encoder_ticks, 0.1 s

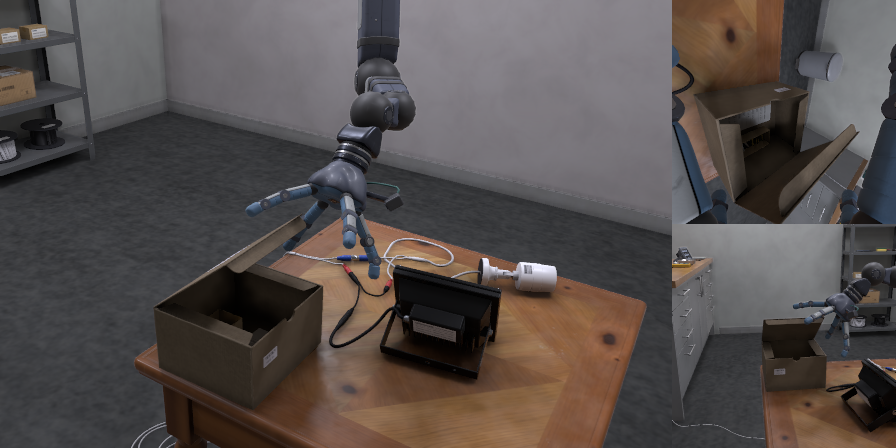R joints -37 9 90 44 -53 31, 475 168 195, 70 1 -72, 55 -65 53, 150, tips 0 -112 127, 115 0 129, 0 114 129, -114 0 129. Torso joints 528. Camera 1224 639 678, -78 -45 -44, -52 86 4
1624,2155,3078,2544,1441,2404,150,0,-112,127,115,0,129,0,114,129,-114,0,129,528

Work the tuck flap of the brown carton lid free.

1561,2202,2960,2607,1496,2248,150,0,-113,126,114,0,129,0,115,129,-114,0,129,528
